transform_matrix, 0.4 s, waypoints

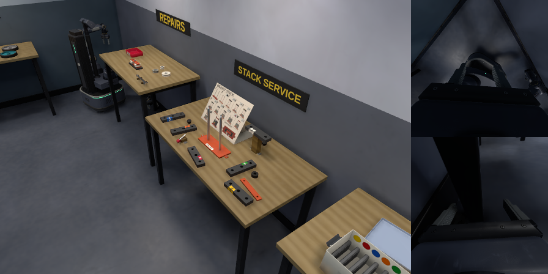R 321 -654 47, -22 -91 -36, -97 23 0, 110. L 341 240 703, 0 0 -100, 47 -88 0, 62. Base. Camera -1716 -3317 1897, 62 53 -58, 65 -76 0
right matrix: -0.085 -0.973 -0.216 0.321 -0.352 0.232 -0.907 -0.654 0.932 -0.001 -0.362 0.047; gripper: 0.110
left matrix: 0.880 0.474 -0.002 0.341 0.474 -0.880 -0.002 0.240 -0.003 0.001 -1.000 0.703; gripper: 0.062
base: 0.000 0.000 0.000

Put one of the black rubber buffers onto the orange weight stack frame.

right matrix: -0.085 -0.973 -0.216 0.326 -0.354 0.232 -0.906 -0.637 0.932 0.000 -0.364 0.050
left matrix: 0.880 0.474 0.000 0.341 0.474 -0.880 -0.003 0.240 -0.002 0.003 -1.000 0.703
